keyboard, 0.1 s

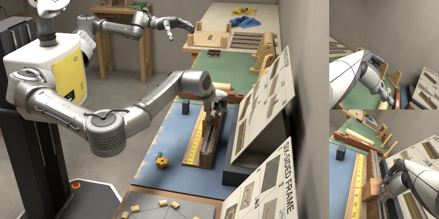R 172 652 1096, 7 99 8, 70 -10 70, 7, tips 17 34 122, 19 66 124, 7 49 68, -11 47 60. L 72 486 1603, 54 38 -75, -84 22 -49, 104, tips 9 10 133, 25 -112 135, 6 -113 135, -11 -113 131. Base. Camera 750, -1 49 87, 100 2 0

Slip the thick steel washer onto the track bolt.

R> thumb 0 -3 1 index 0 3 1
